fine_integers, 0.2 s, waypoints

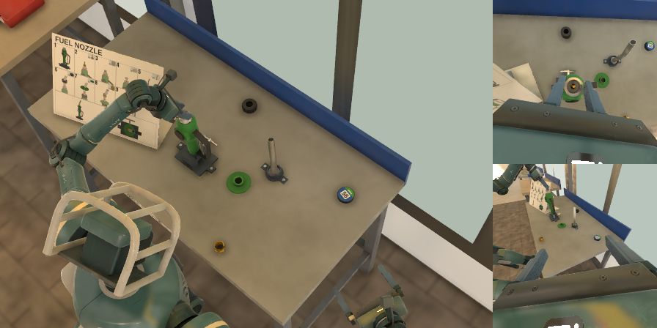R 451 -337 327, 32 89 -33, 94 -27 19, 110. L 488 402 268, 52 -7 -85, -15 -99 -1, 35. Base. Camera -38 -640 1826, 29 43 -86, 74 -67 -8
45120,-33715,32727,-16574,-14272,-13488,11000,48848,40174,26785,29789,-2223,8543,3508,0,0,0

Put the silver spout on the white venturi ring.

45120,-33715,32728,-16574,-14273,-13489,11000,48847,40174,26882,29790,-2223,8549,3508,0,0,0
